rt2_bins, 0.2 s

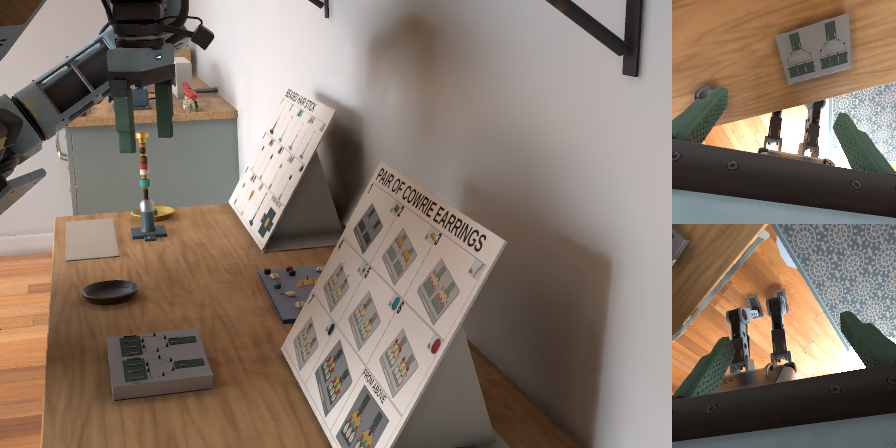R 290 -198 252, 0 0 -100, 0 -100 0, 110. L 404 155 308, 0 0 -100, 0 -100 0, 110. Base. Camera 982 -1059 530, -24 94 -26, 97 25 -2

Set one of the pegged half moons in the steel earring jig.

0 128 128 128 128 128 128 0 129 130 126 128 128 132 0 128 128 128
